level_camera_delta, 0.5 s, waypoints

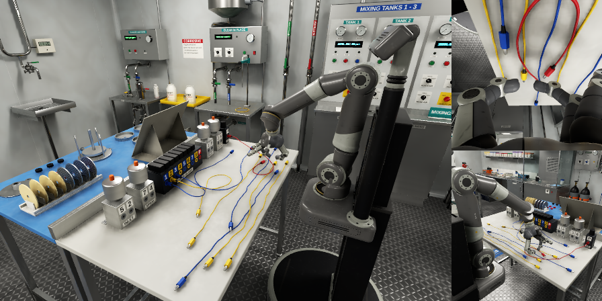R 243 610 1207, 13 94 32, -88 -4 47, 25, tips 0 -25 158, 30 125 157, 0 23 160, -30 123 158. Base. Camera 668, -1 42 91, 100 2 0

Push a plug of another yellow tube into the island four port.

R501511498499500500497t500502500i500500500m500497500r500502498 B500500501
